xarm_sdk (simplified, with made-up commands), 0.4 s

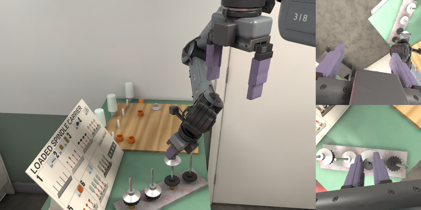R 346 -258 177, 11 -49 -86, -97 -23 1, 21. L 392 -3 538, 0 0 -100, 0 -100 0, 94. Base. Camera 757 310 738, -47 -74 -47, -84 54 -1
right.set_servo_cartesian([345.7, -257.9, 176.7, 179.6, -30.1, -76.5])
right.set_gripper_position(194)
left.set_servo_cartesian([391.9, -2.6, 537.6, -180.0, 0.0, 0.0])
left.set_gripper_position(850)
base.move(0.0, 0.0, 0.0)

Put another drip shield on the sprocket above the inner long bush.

right.set_servo_cartesian([345.9, -258.0, 166.9, 179.7, -30.1, -76.6])
right.set_gripper_position(105)
left.set_servo_cartesian([392.0, -2.6, 537.7, -180.0, 0.0, 0.0])
base.move(0.1, 0.2, 0.0)
